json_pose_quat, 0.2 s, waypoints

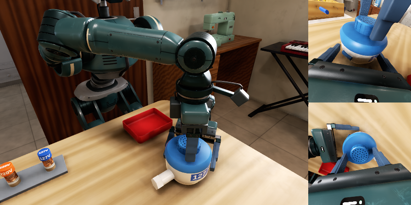R 607 -153 103, -1 1 -100, 68 -73 -1, 75. L 599 -135 26, 42 -85 -31, -90 -44 0, 110. Base. Camera 793 -423 401, -64 57 -51, 68 73 -3
{"right": {"position": [0.607, -0.153, 0.103], "rotation": [0.005, -0.930, -0.367, 0.002], "gripper": 0.075}, "left": {"position": [0.599, -0.135, 0.026], "rotation": [0.310, 0.686, -0.429, 0.499], "gripper": 0.110}, "base": [0.000, 0.000, 0.000]}

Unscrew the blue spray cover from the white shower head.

{"right": {"position": [0.607, -0.153, 0.099]}, "left": {"position": [0.606, -0.147, 0.025], "rotation": [0.309, 0.687, -0.429, 0.499]}}
